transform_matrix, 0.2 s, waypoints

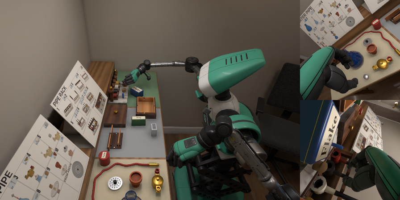R 636 -434 109, 91 2 -41, -2 100 1, 11, tips 15 28 124, 15 65 125, 6 44 74, -10 40 66, -22 39 60. L 373 360 262, 0 0 -100, -100 -1 0, 31, tips 15 -24 124, 23 -70 125, 6 -70 125, -10 -41 66, -21 -39 59. Base. Camera 533 805 867, -6 -80 -59, -100 4 5
right matrix: -0.406 -0.020 0.914 0.636 0.002 1.000 0.022 -0.434 -0.914 0.010 -0.406 0.109; gripper: 0.011; thumb: 0.015 0.028 0.124; index: 0.015 0.065 0.125; middle: 0.006 0.044 0.074; ring: -0.010 0.040 0.066; little: -0.022 0.039 0.060
left matrix: 0.008 -1.000 -0.004 0.373 -1.000 -0.008 0.000 0.360 0.000 0.004 -1.000 0.262; gripper: 0.031; thumb: 0.015 -0.024 0.124; index: 0.023 -0.070 0.125; middle: 0.006 -0.070 0.125; ring: -0.010 -0.041 0.066; little: -0.021 -0.039 0.059
base: 0.000 0.000 0.000

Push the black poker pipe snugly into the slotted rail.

right matrix: -0.329 -0.081 0.941 0.642 -0.026 0.997 0.077 -0.430 -0.944 0.001 -0.330 0.106; index: 0.015 0.066 0.125
left matrix: 0.008 -1.000 -0.004 0.374 -1.000 -0.008 0.000 0.360 0.000 0.004 -1.000 0.262; index: 0.023 -0.069 0.125; little: -0.021 -0.039 0.060
